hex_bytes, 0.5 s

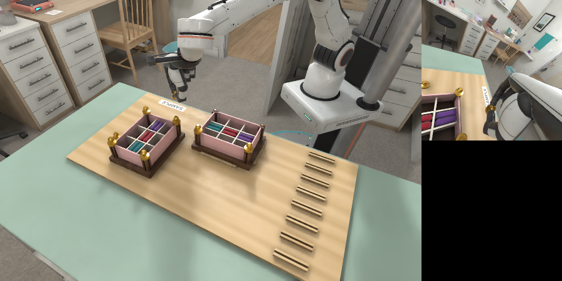R -111 501 726, -2 100 0, -39 -1 92, 3, tips 24 48 154, 26 81 156, 9 64 90, -15 60 80, -31 60 72. Camera 632, 1 70 71, 100 -1 0

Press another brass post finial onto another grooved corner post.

3DB57D88180080BB4FFFF800800800800800800800800800800800800800800800
